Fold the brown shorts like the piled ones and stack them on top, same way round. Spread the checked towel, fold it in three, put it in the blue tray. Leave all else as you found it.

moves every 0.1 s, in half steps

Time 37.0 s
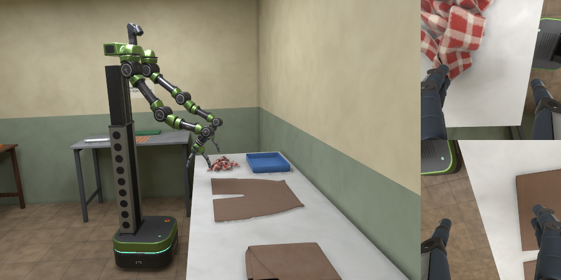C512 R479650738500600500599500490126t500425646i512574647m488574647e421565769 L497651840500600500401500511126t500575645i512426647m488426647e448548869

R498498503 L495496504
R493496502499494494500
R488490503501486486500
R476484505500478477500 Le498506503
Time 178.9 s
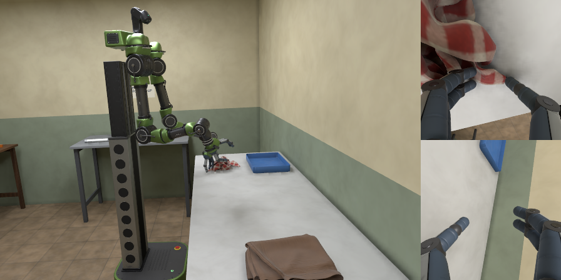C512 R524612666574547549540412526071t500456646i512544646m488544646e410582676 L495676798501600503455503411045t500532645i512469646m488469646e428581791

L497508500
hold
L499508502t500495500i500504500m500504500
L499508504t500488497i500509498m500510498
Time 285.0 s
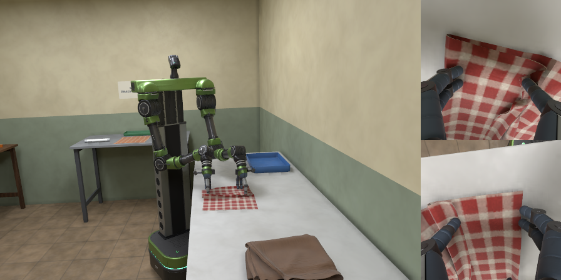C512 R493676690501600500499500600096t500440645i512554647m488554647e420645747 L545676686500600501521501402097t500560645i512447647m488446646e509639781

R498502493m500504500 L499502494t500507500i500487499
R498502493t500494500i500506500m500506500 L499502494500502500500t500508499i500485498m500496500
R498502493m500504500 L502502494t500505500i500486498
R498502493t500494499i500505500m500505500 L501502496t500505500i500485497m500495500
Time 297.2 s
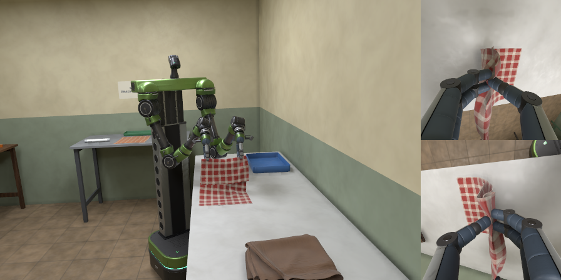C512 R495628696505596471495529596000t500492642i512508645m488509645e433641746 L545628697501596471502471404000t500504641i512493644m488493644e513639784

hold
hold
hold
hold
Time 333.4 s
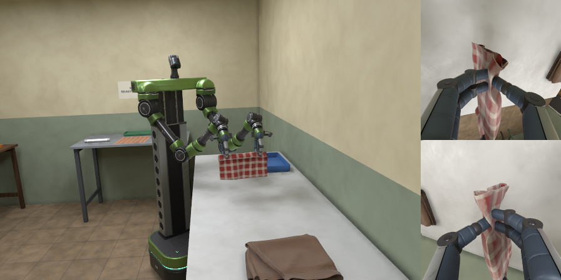C512 R522619669507594466490534593000t500493641i512509644m488511645e455627732 L571619677500594465510465407002t500509642i512490644m488491644e529626768

hold
hold
hold
hold
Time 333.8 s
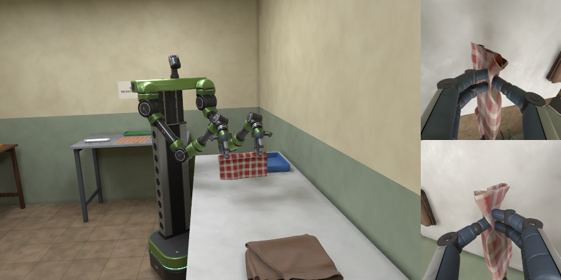C512 R522619669507594466490534593000t500493641i512509644m488511645e455627732 L571619677500594465510465407002t500509642i512490644m488491644e529626768

hold
hold
hold
hold
hold
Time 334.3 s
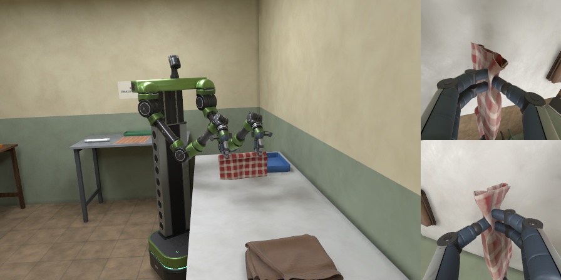C512 R522619669507594466490534593000t500493641i512509644m488511645e455627732 L571619677500594465510465407002t500509642i512490644m488491644e529626768

hold
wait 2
B501499504
B502496510
R497500500 B503493518
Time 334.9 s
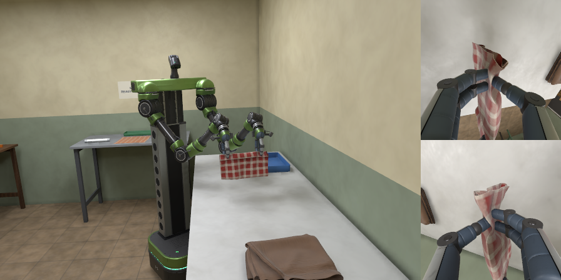C512 R524619670508594467488534593000t500493641i512509644m488511645e456627732 L573619679501594465512465407002t500509642i512490644m488491644e529626769

B504490526
B505487534
B506485540
B508483547
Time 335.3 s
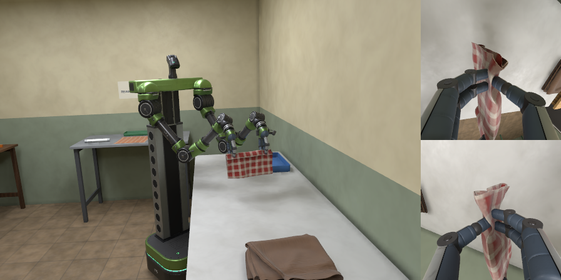C512 R534619675511594468478534591000t500494641i512509644m488511645e459627729 L581619688505594466522465409002t500509642i512490644m488491644e529626773

Lm500516493 B509481553
B510478559
B511476564
Lt500479488 B512475569
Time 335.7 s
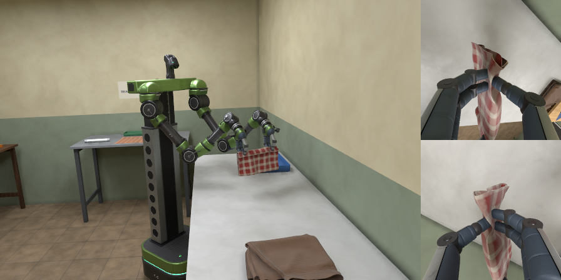C512 R551619685517594470462534586000t500494641i512509645m488511645e467627725 L595619707511594467538465414002t500509642i512490644m488491644e528626780

B513474573
B514472577
B514471580
B514470582
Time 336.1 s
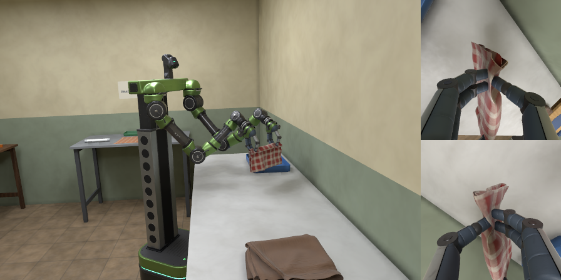C512 R569619703523594475443534575000t500494641i512509645m488511645e478627722 L606619735518594471557465425002t500509642i512490644m488491644e524626790

B515470583
B515469584
B515469584
B515470584
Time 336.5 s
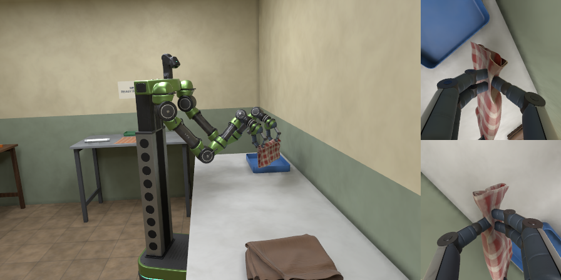C512 R581619722528594481428534561000t500494641i512509645m488511645e489627722 L611619762524594475572465440001t500509642i512489644m488491644e518626799

B515470582
B514471580
B514472578
B513473575
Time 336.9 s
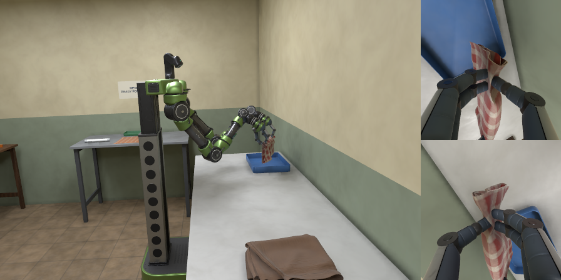C512 R590619750532594489414534539000t500494641i512509645m488511645e501627724 L608619796530594483586465461001t500509642i512489644m488491644e510626806

B512474570
B511476565
B511478560
B510480555
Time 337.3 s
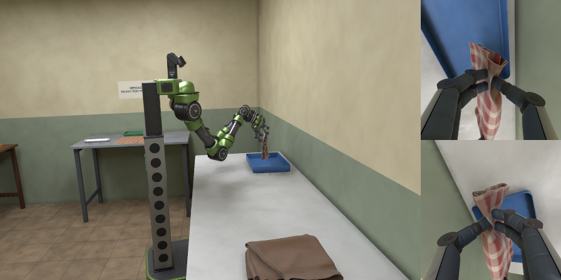C512 R592619770534594495409534522000t500494641i512509645m488511645e510627728 L601619819533594489591465479001t500509642i512489645m488491644e502626810

B508482549
B507484543
B506487536
B504490528
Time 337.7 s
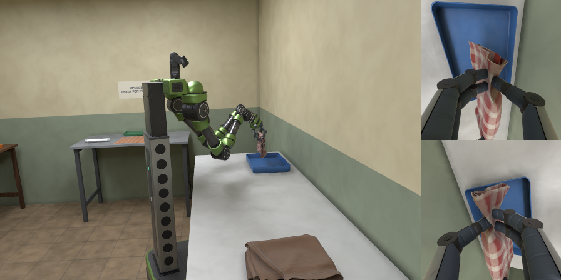C512 R591619784534594500407534511000t500494641i512509645m488511645e515627732 L594619833534594493593465490001t500509642i512489645m488491644e497626812

B503492521
B502495513
B501498506
hold
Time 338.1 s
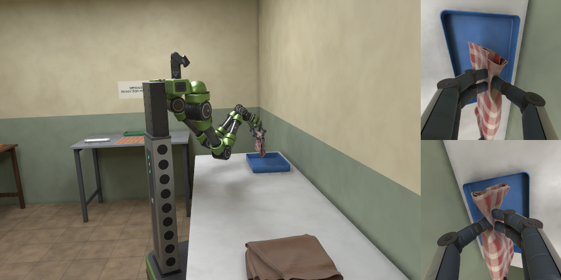C512 R591619787534594501406534507000t500494641i512509645m488511645e517627733 L592619836534594494594465493001t500509642i512489645m488491644e495626812

hold
hold
hold
hold
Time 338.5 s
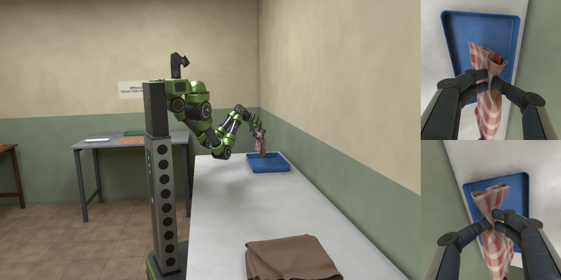C512 R591619787534594501406534507000t500494641i512509645m488511645e517627733 L592619836534594494594465493001t500509642i512489645m488491644e495626812

hold
hold
hold
hold
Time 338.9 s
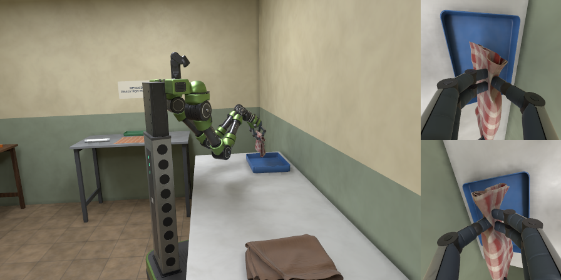C512 R591619787534594501406534507000t500494641i512509645m488511645e517627733 L592619836534594494594465493001t500508642i512489645m488491644e495626812

hold
hold
hold
hold
hold
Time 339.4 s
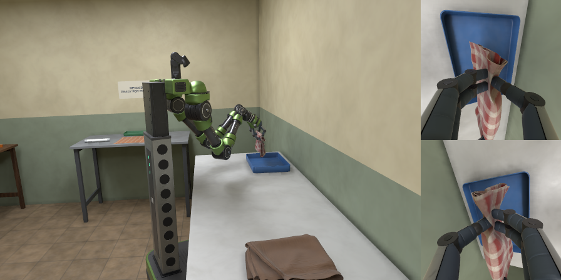C512 R591619787534594501406534507000t500494641i512509645m488511645e517627733 L592619836534594494594465493001t500508642i512489645m488491644e495626812

hold
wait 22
R496502499 L496502499
R494506501500498500500 L494506501500498500500
R492514504 L489514504
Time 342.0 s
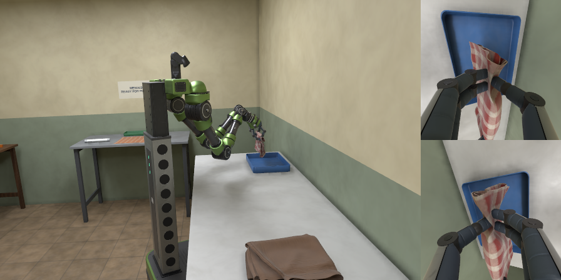C512 R590620788534594501406534507000t500494641i512509645m488510645e516627733 L591620837534594494594465493001t500508642i512489645m488491644e494626812

R490520507500496500500 L487520508
R487528510 L483528510500498500500
R484534511498498499500 L480532513
R483540512498498499500 L478538513503496500500
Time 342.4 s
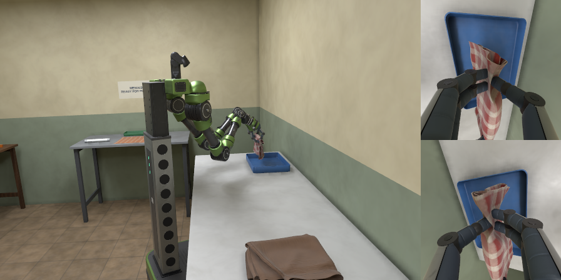C512 R588625790534594501406534505000t500494641i512509645m488510645e514629732 L589625839534594494594466494001t500508642i512489645m488491644e491629812

R482544514 L476542515
R482544514500498500500 L478544516
R483548512500496500500 L479546514500498500500
R484546511 L480548513
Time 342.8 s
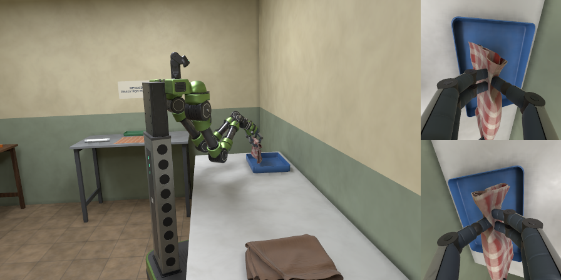C512 R585633793535594501406535503000t500494641i512509645m488510645e511631730 L585633842534594496594465496001t500508642i512489645m488491644e485633811

R486546509500496500500 L482546511
R490542507 L487542508502498501500
R492540504 L492538504
R500536500500498500500 L499536502501498498500
